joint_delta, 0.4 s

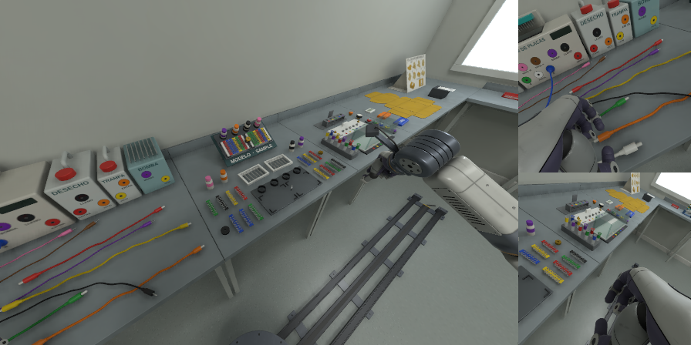R joints 39 62 -26 123 43 -96 84, 529 -341 195, 19 22 -96, 74 -67 0, 13, tips 18 27 107, 18 67 107, 6 44 74, -10 40 66, -22 39 60. L joints -41 2 89 134 77 -91 -9, 121 487 85, 16 -25 -95, -84 -54 0, 13, tips 17 -27 106, 18 -67 108, 7 -44 74, -10 -40 66, -22 -39 59. Torso joints 713. Base. Head 0 43. Camera 133 0 580, 73 0 -68, 0 -100 0

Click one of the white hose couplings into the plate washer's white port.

R499500500500500500500500t500500500i500500500m500500500r500501500l500500500 L511458449471455546438500t500500500i500500500m500500500r500500500l500500500
